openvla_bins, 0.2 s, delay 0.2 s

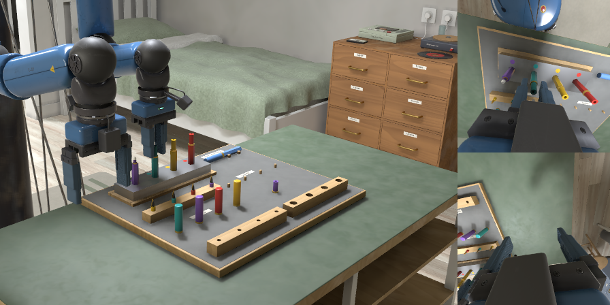R -225 59 1106, -2 93 36, -68 25 -69, 94. L -174 -6 1491, -2 93 36, 67 -25 70, 26. Base. Camera 1474, 3 -93 -36

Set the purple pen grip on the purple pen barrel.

128 128 128 128 128 128 255 136 130 123 129 121 125 71 128 128 128
